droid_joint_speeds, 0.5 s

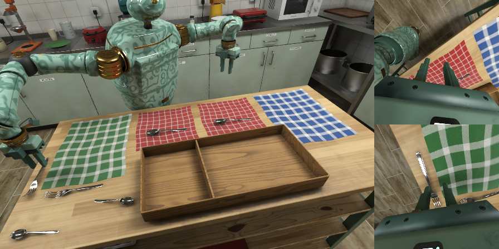R joints 87 133 -91 102 125 -89 -141, 142 -662 60, 2 1 -100, 71 71 2, 31. L joints 110 52 -81 122 145 -123 23, 430 209 160, 0 -1 -100, 100 -3 0, 34. Torso joints 227. Base. Camera 896 -669 606, -51 58 -63, 78 62 -6

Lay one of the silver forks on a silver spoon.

[0.09, 0.07, -0.11, -0.05, -0.05, 0.02, -0.26, 0.72, 0.00, 0.00, 0.00, 0.00, 0.00, 0.00, 0.00, 0.69, 0.000, 0.000, 0.000, 0.000]
